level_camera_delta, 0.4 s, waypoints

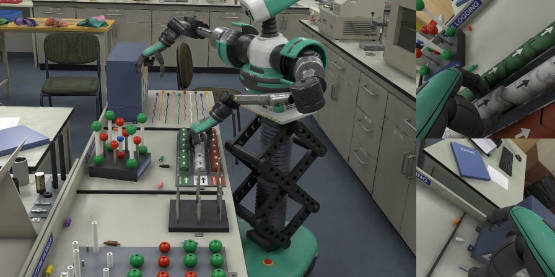R -221 519 2104, 0 100 0, -100 0 -4, 71, tips 15 4 124, 24 89 125, 6 90 125, -10 40 66, -21 39 60. L -9 723 1796, 0 100 -2, 100 0 5, 31, tips 15 -24 124, 24 -70 125, 6 -70 125, -10 -43 56, -22 -42 51. Base. Camera 1562, 1 36 93, 100 -3 0

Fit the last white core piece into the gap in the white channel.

R499500501499500500501t500500500i500500500m500500500r500500500l500500500 L500508498501500500486t500494499i499503499m500503499r500499499l501500501 B500500500
